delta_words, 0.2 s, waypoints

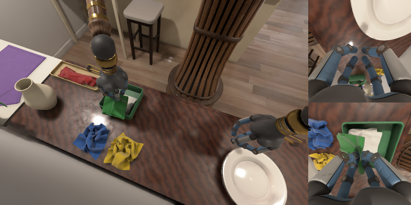R -176 631 367, -4 99 -10, 92 7 39, 5, tips 0 -11 181, 13 3 182, 2 13 182, -11 -1 183. L 379 628 156, -31 95 2, 36 14 -92, 24, tips 0 22 179, 22 0 179, 0 -22 179, -22 0 179. Base. Camera 745, 2 88 47, 100 -2 0

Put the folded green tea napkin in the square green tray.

R right 12 down 26 away 28 tipaway 0 close 5t500509496i487497493m497487493r513501493 L right 0 tipaway 1 open 1t500500501i500500500m500500500r500500500 B500500500
